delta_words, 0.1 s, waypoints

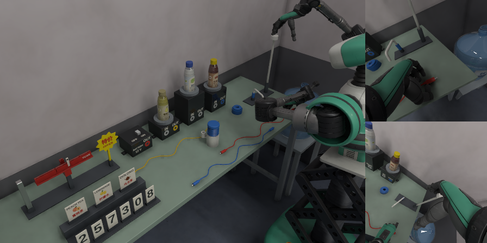R 496 588 1540, 0 100 0, -69 0 73, 96, tips 15 -12 123, 21 106 124, 4 106 125, -13 107 122, -28 104 102. L 601 995 1489, 25 95 20, 64 -1 -77, 15, tips 17 -26 107, 17 -68 107, 6 -43 75, -10 -40 66, -21 -39 59. Base. Camera 1012, -1 58 81, 100 1 0

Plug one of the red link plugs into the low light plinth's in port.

R up 1 tipaway 0 L right 1 down 8 away 3 cw 1 close 1t500499499i500500500m500500500r500500499l500500500 B500500500
